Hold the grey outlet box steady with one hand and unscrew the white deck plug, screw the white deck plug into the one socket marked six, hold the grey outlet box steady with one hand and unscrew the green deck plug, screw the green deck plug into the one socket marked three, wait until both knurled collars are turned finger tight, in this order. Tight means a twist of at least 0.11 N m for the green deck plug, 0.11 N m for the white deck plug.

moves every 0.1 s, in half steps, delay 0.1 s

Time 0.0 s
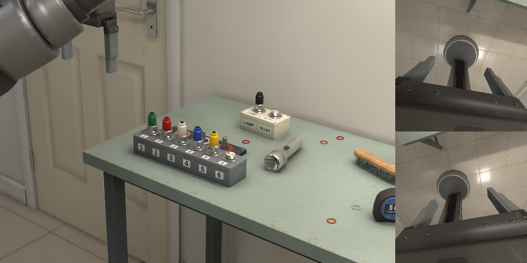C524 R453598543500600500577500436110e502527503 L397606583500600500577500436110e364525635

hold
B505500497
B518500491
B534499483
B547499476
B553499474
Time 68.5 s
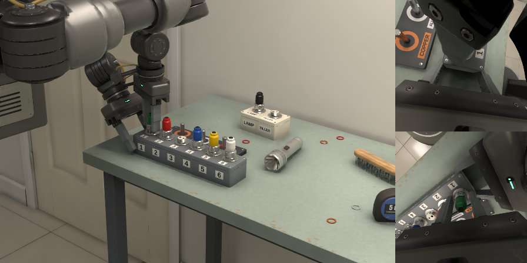C524 R475669631500600501461499592036e494576578 L470681633549579462439500421070e379610677

R502498499500634500500e499498498
R499502498500634500500e501502502
R500498500500634500500e498498501
R500500500500634500500e497496502
R500498500500632500500e499498503
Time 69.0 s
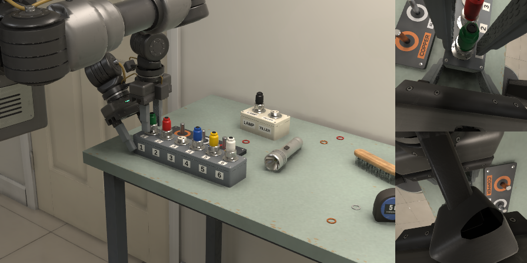C524 R476668631501600500574499567036e494576578 L471681633549579462439500421070e379611677

R500500500501634502500e504502499
R500500500501632502500e504500499
R500500500500632500500
R499500498500624500464e503514501
R500500500500584500500
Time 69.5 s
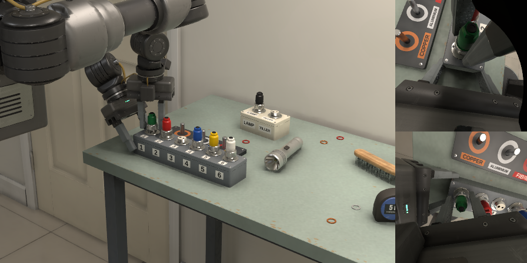C524 R475668631501600500597500474036e494576578 L471681633549579462439500421070e379611677

R502498499500538500500
hold
hold
hold
R498498501500450500500
R500498500500402500500
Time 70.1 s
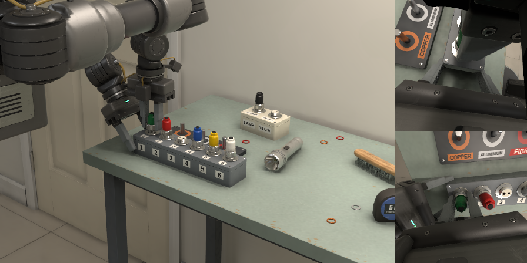C524 R476668631501600500586499450027e495578578 L471681633549579462439500421070e379611677

R498498501500372500500
R498498501500368500500e487466506
R498498501500366500500
R497498499500366500500
R497498499500366500500e483460507
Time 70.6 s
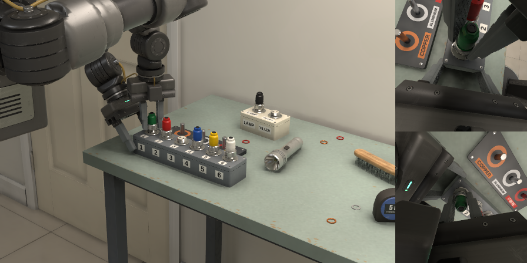C524 R476668631500600500591499542027e493571579 L470681633549579462439500421070e379611677

R499498498500366500500e487476506
R499498498499366498500e495492503
R500498500499366498500
R500498500499366498500e497498502
R499498498500366500500e500502500
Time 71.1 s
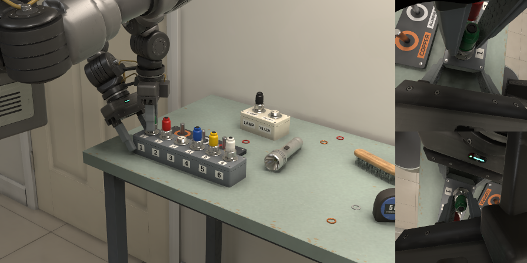C524 R476668631500600500502500600027e491567580 L470681633549579462439500421070e379610677

R499498498500368500500e502504499
R499498498500366500500e500502500
R499498498499366498500
R499498498499368498500e498498501
R499498498499368498500e498504501
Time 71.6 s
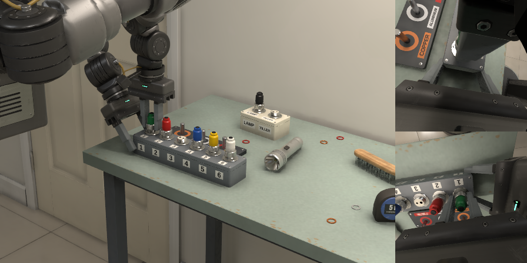C524 R476668631500600501411500545027e491566580 L470681633549579462439500421070e379610677

R499498498499366498500e500504500
R499498498500368500500e500500500
R499498498500368500500e498498501
R499498498499368498500e498500501
R500498500499368498500e500502500
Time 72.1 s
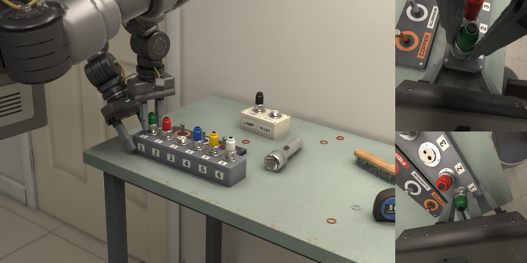C524 R475668631500600500420500440027e491566580 L470681633549579462439500421070e379611677

R500500500500366500500e500500500
R500498500498376501500e497490499
R500494500500414500500
R499486498
R500478500
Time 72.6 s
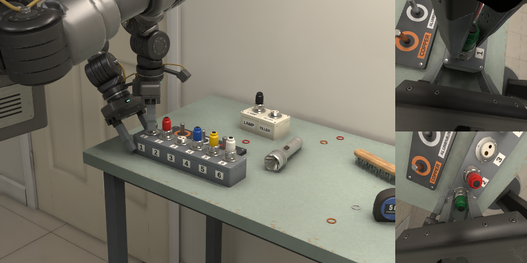C524 R476668631500600500509500400027e490565580 L470681633549579462439500421070e379611677

R500472500
R499480498
hold
hold
hold
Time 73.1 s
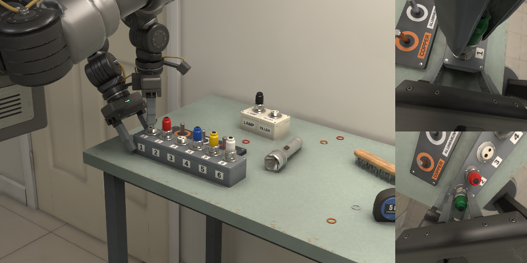C524 R475664631500600500511500401027e490562579 L470681633549579462439500421070e379611677

hold
R500486500
R500470500
R502450499
R507442493
R525446480
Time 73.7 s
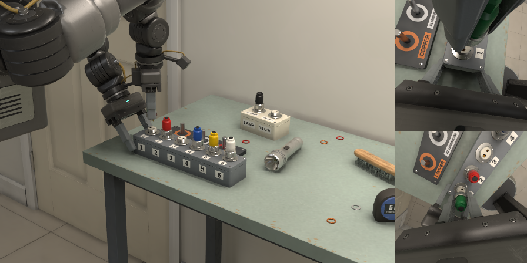C524 R475659631500600500511500401027e491559579 L471681633549579462439500421070e379611677

R545458467
R560478453
R567490449
R564504451
R555508460
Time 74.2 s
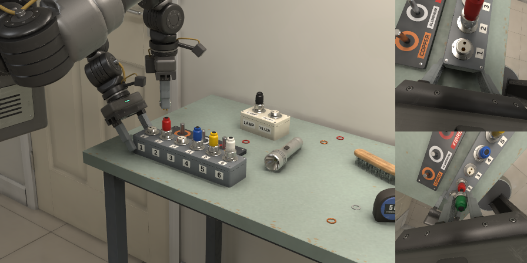C524 R486650623500600501511500401027e499551569 L470681633549579462439500421070e379611677

R538518471
R522522482
R507518493
hold
hold
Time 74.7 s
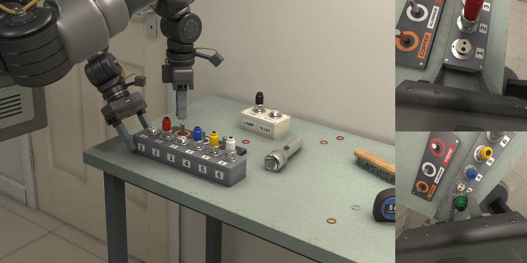C524 R494654617500600500511500401027e506552564 L470681633549579462439500421070e379611677

hold
R502512499
R502526499
R500538500
R500538500
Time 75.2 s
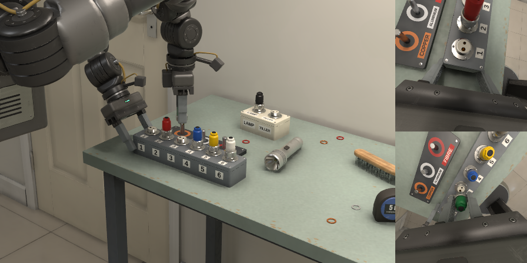C524 R495657617500600500511500401027e506554564 L470681633549579462439500421070e379611677

R499536498
R500528500
R499522498
R500516500
R500514500
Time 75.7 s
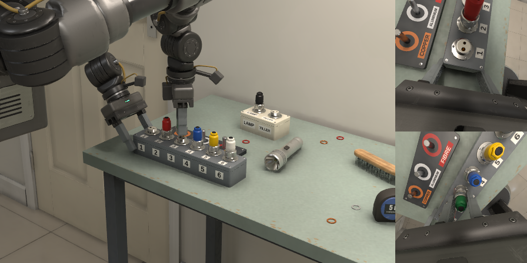C524 R495665617500600500511500401027e506560566 L471681633549579462439500421070e379611677

R500512500
R500512500
R500512500
R500510500
R500508500
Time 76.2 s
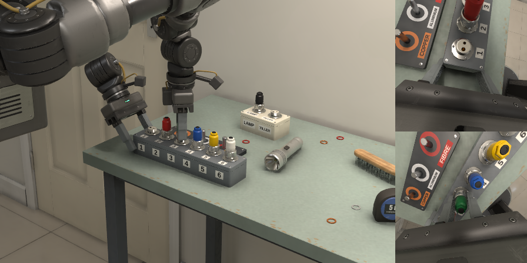C524 R495668617500600500511500401027e506562567 L470681633549579462439500421070e379611677

hold
hold
hold
R500504500500548500500
R500504500500598500500
R500504500501630502500
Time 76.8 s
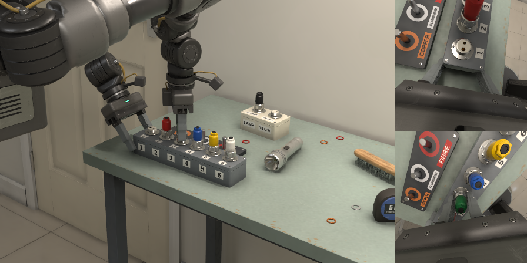C524 R494668617501600500493500400027e507565566 L470681633549579462439500421070e379611677

R500504500501634502500
R500504500500636500500
R499504498500636500500
R499504498500634500500
R499504498501634502500
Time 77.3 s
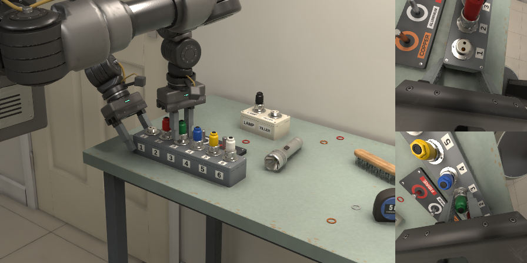C524 R495668617501600500412500452027e510572564 L470681633549579462439500421070e379611677

R499504498501634502500e505516497 Le502500499
R499504498500634500500e502506499 Le503500498
R499504498500636500500e501500502
R499504498500634500500e500504500
R499504498500634500500e500506500
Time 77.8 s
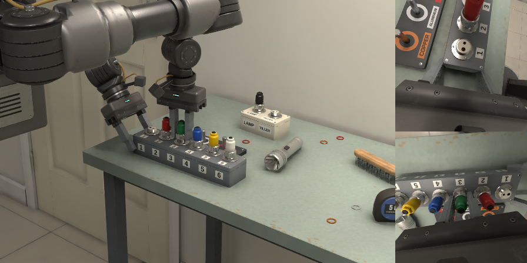C524 R495668617500600500418500558027e511575563 L470681633549579462439500421070e379611677

R499504498500636500500e498500501
R499504498501634502500e500502500 Le498502501
R499504498501636502500e500498500 Le500500500
R500504500501634502500e500502500 Le500500500
R500504500500634500500e501506502
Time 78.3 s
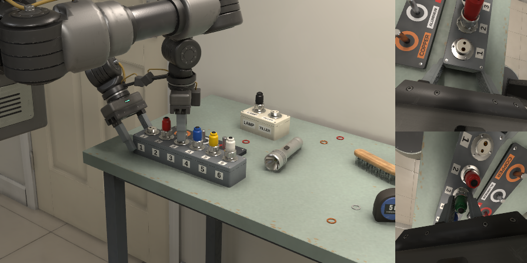C524 R495668617500600500516500599027e511575563 L470681633549579462439500421070e379611677

R500504500500634500500e500502500 Le500500500
R500504500500634500500e502504499 Le500500500
R500504500501634502500e500500500 Le500500500
R500504500501634502500e502504499 Le500500500
R500504500500634500500e500504500
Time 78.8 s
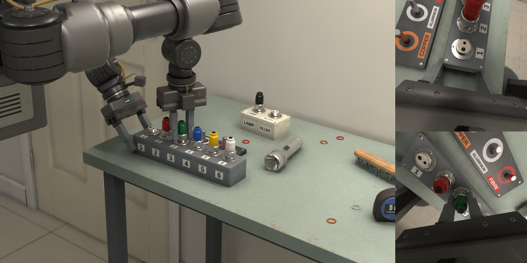C524 R495668617500600500596500529027e511575563 L470681633549579462439500421070e379611677

R500504500500628500514
R500504500500588500509e502510499
R500504500500534500500
R500502500500462500500
R500498500500408500500
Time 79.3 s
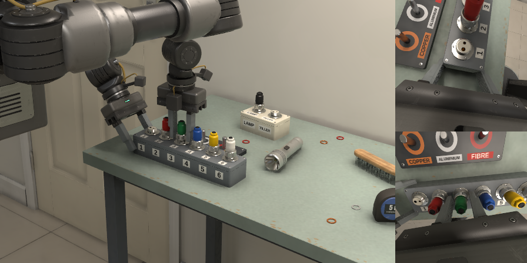C524 R495669617500600500586500450036e511577563 L470681633549579462439500421070e379611677

R500498500500376500500
R500498500500368500500e493466507
R500498500500366500500
R500498500500368500500
R499498498500368500500e485466510
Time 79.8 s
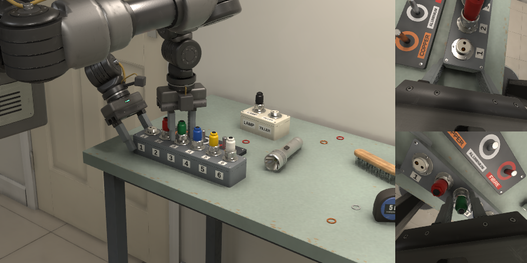C524 R495669617500600500591500540036e509570565 L471681633549579462439500421070e379611676

R500498500500366500500
R502498499500366500500e491472504
R500498500500368500500e495490503
R500498500500368500500e498496501
R499500498500366500500e502502499
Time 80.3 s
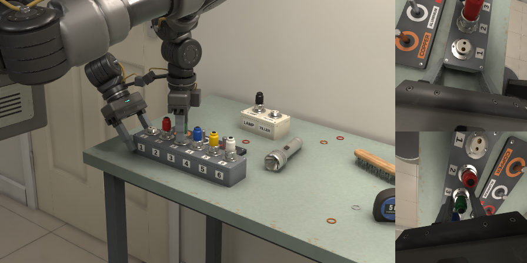C524 R495668617500600500504500600036e507564567 L470681633549579462439500421070e379611677

R500500500500368500500
R500500500500368500500e498498501
R500500500500368500500e502502499
R499500498500368500500e505508497
R500500500500366500500e500500500
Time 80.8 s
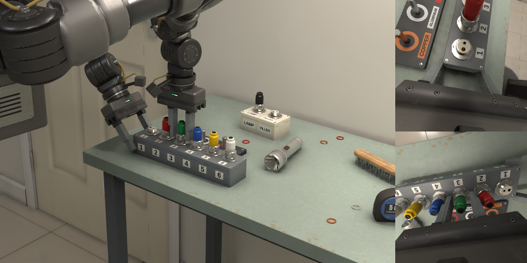C524 R495668617500600500412500548036e507564567 L470681633549579462439500421070e379611677

R500500500500366500500e502504499
R500500500500366500500e502502499
R500500500500366500500e500498500
R502500499500366500500e498496501
R500500500500376500464
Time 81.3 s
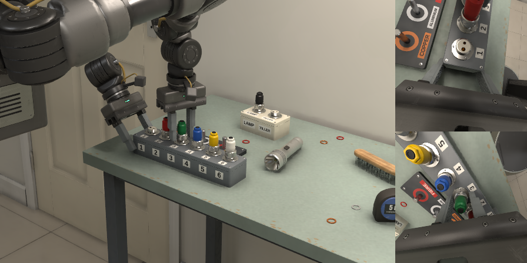C524 R495669617500600500419500441036e507564567 L470681633549579462439500421070e379611677

R500500500500416500500e497496502
R500498500500462500500
hold
hold
hold
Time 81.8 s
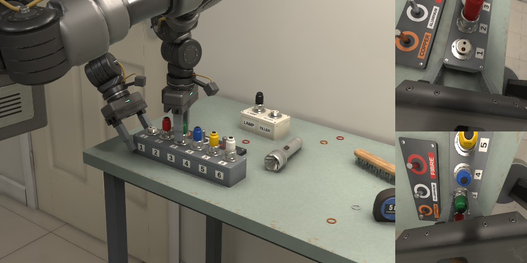C524 R495669617500600500466500406027e506563567 L471681633549579462439500421070e379611677

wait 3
R499500498500550500500
R499500498500598500500
R499500498500630500500
R500500500500630500500
R500500500500632500500
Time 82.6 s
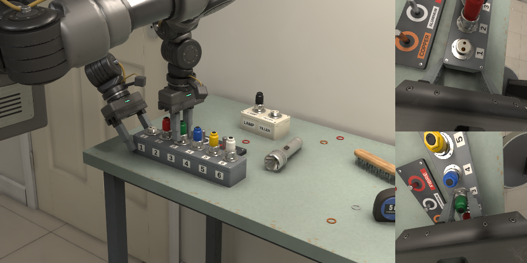C524 R495669617500600500424500435027e508567566 L471681633549579462439500421070e379611677

R500500500500634500500
R499500498500632500500
R499500498500634500500e510528493
R499500498500632500500e503510498
R499500498500632500500e499502498
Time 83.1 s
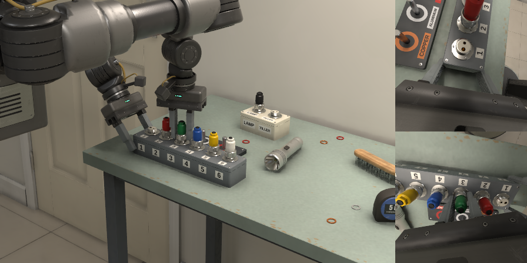C524 R495669617500600500413500549027e511575563 L471681633549579462438500421070e379611677

R499500498500634500500e500498500
R497500499500634500500e500498500 Le500500500
R498500501500632500500e500500500 Le500496500
R498500501500632500500e500498500 Le500496500
R498500501500632500500e502502499 Le500498500
